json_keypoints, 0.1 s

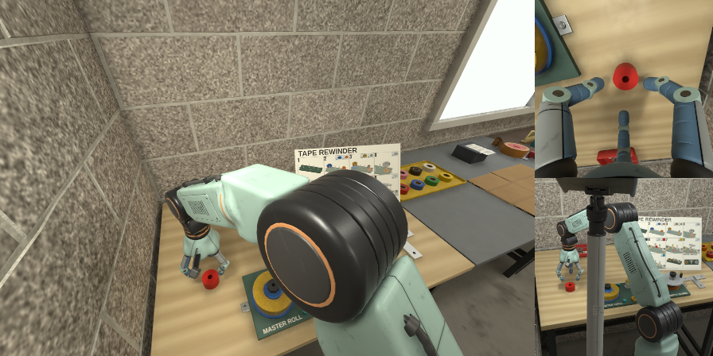R 417 352 64, 0 -1 -100, 46 89 -1, 64, tips 0 -40 146, 34 20 146, -35 20 146. Base. Camera 65 205 619, 81 -5 -58, -6 -100 0
{"arm": {"points": [416.9, 352.3, 184.4, 397.2, 314.5, 64.6, 436.0, 388.8, 64.1], "thumb": [0.0, -40.0, 146.0], "index": [34.2, 19.7, 146.3], "middle": [-34.8, 20.1, 146.4]}, "base": [0.0, 0.0, 0.000]}

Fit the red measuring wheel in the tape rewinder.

{"arm": {"points": [414.9, 353.4, 176.4, 395.1, 315.3, 56.6, 434.3, 390.2, 56.1], "thumb": [0.0, -40.1, 146.0], "index": [34.8, 20.5, 146.2], "middle": [-34.5, 20.0, 146.4]}}
